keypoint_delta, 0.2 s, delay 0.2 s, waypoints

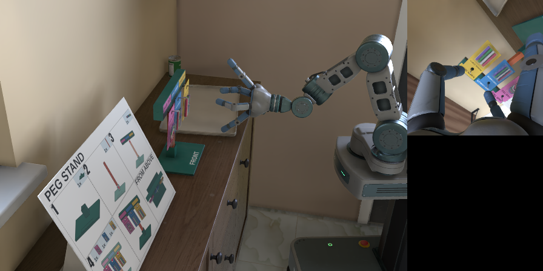R 76 728 1574, -98 -5 17, -17 0 -98, 67, tips 0 -43 157, 124 0 138, 0 43 157, -124 0 138. Base. Camera 931, 1 49 87, 100 -2 0

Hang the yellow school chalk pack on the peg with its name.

done
